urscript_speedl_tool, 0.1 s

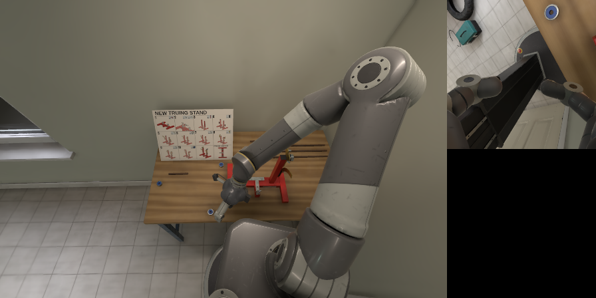R 9 813 224, -25 90 -35, 54 43 72, 47, tips 0 -36 158, 30 123 159, 0 34 160, -30 124 157. Base. Camera 981, 0 83 55, 100 0 0

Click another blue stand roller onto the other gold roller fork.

speedl(in_tool([0.103, 0.045, 0.133, -0.47, -0.11, -0.65]), a=5)
rq_move(176)
set_thumb([0.000, 0.000, 0.000])
set_index([0.000, 0.000, 0.000])
set_middle([0.000, 0.000, 0.000])
set_ring([0.000, 0.000, 0.000])
set_base([0.000, 0.000, 0.00])
